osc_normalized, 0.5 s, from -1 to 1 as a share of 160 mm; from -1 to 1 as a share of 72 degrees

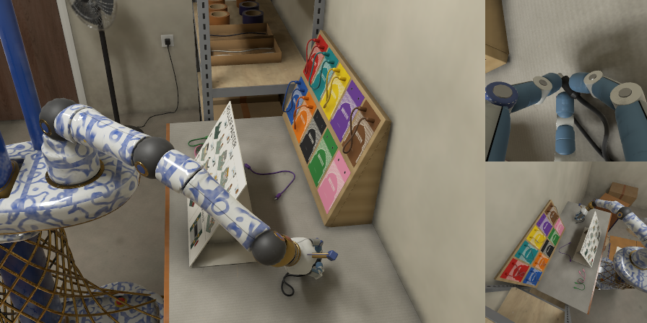R 680 -318 44, 58 44 -69, -55 -42 -72, 10, tips 0 -14 147, 11 6 147, -12 5 147. Base. Camera 388 -1163 963, 10 81 -57, 99 -13 -1

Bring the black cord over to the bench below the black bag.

[-0.012, 0.066, 0.508, 0.000, 0.000, 0.000, 1.00, 0.000, 0.000, 0.000, -0.019, -0.014, -0.002, 0.000, 0.000, 0.000, 0.000, 0.000, 0.000]
